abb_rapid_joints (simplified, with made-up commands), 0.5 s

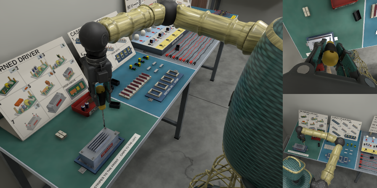R joints 91 13 97 103 -87 -96 -59, 614 176 218, 0 0 -100, -51 -86 0, 31. Torso joints 630. Base. Camera 197 647 726, 37 -69 -62, -87 -49 3
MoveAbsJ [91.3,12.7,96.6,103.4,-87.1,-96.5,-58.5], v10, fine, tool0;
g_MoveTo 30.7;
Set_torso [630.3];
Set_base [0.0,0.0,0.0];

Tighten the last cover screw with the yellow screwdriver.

MoveAbsJ [90.2,12.7,97.5,103.6,-87.9,-97.2,-117.5], v10, fine, tool0;
g_MoveTo 25.5;
Set_torso [633.2];
